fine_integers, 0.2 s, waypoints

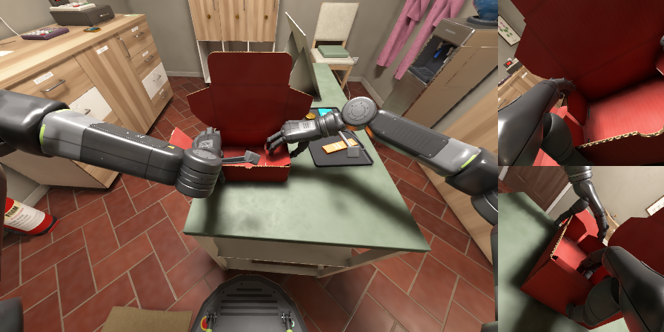R 524 -99 55, 12 33 -94, 2 94 33, 48, tips 15 15 124, 23 78 125, 6 79 125, -10 41 59, -22 39 59. L 506 92 58, 35 -2 -94, -92 -19 -34, 96, tips 15 26 114, 21 -120 116, 4 -121 116, -12 -121 113, -29 -117 92. Base. Head 0 41. Camera 164 -1 443, 62 1 -78, 1 -100 0
52406,-9943,5504,561,29800,5076,4833,1499,1502,12439,2320,7808,12548,620,7862,12527,-1010,4134,5887,-2183,3935,5926,50551,9162,5768,-22391,18458,-4170,9600,1481,2632,11438,2070,-12016,11557,381,-12073,11634,-1236,-12093,11270,-2852,-11719,9218,0,0,0,52,7158

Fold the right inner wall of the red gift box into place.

52163,-9572,4195,561,30215,3940,4802,1497,1449,12445,2420,7808,12548,617,7875,12530,-1005,3991,6737,-2134,3943,5995,50532,9229,5255,-22597,18587,-3962,9600,1481,2632,11538,2074,-12014,11560,225,-10850,11950,-1229,-12078,11238,-2852,-11755,9248,4,3,0,32,7169
